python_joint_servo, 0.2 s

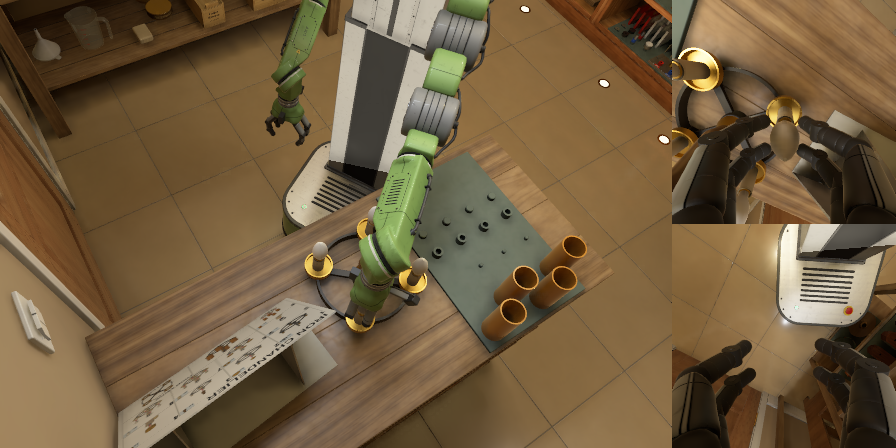R joints -9 -30 -11 106 158 76 73, 173 -185 702, 0 0 -100, -8 100 0, 70, tips 18 -43 147, 18 43 147, -18 43 147, -18 -43 147. L joints 9 46 14 34 141 117 -46, 667 290 984, 0 0 -100, 100 3 0, 30, tips 18 23 146, 18 -23 147, -18 -23 146, -18 23 146. Torso joints 827. Base. Camera 1071 334 2029, -45 -16 -88, -46 88 8
right.servo_j([-0.151, -0.530, -0.189, 1.845, 2.765, 1.323, 1.270])
right.gripper.move(0.070)
right.move_thumb(0.018, -0.043, 0.147)
right.move_index(0.018, 0.043, 0.147)
right.move_middle(-0.018, 0.043, 0.147)
right.move_ring(-0.018, -0.043, 0.147)
left.servo_j([0.155, 0.811, 0.251, 0.594, 2.459, 2.034, -0.806])
left.gripper.move(0.030)
left.move_thumb(0.018, 0.023, 0.146)
left.move_index(0.018, -0.023, 0.147)
left.move_middle(-0.018, -0.023, 0.146)
left.move_ring(-0.018, 0.023, 0.146)
torso.move(0.827)
base.move(0.000, 0.000, 0.000)

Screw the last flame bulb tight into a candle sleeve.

left.servo_j([0.156, 0.835, 0.197, 0.627, 2.456, 2.043, -0.363])
left.move_index(0.018, -0.023, 0.146)
